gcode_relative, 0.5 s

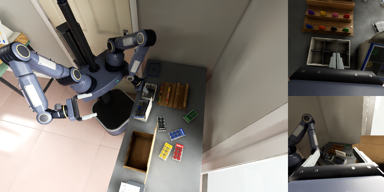R 385 -220 393, 39 91 -16, 90 -41 -12, 110. L 384 186 46, 45 28 -85, 53 -85 0, 1. Base. Camera 869 -263 1131, -38 32 -87, 70 71 -4

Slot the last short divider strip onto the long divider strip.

T2 G91 G1 X-1.1 Y-0.1 Z-11.4 A0.8 B-1.2 C0.0 S0.0
